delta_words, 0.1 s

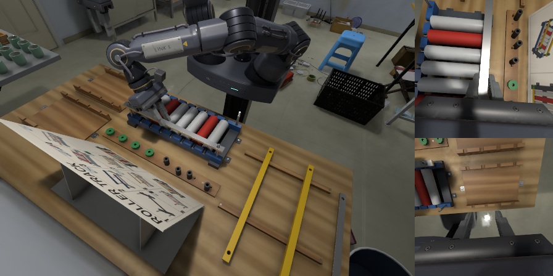R -347 310 725, 0 100 0, -88 0 48, 45. L -113 468 450, 44 87 -24, -48 0 -88, 17. Camera 1372, 5 77 63, 100 -7 0

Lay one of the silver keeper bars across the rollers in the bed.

R right 0 tipaway 0 L down 22 tipaway 0 close 17
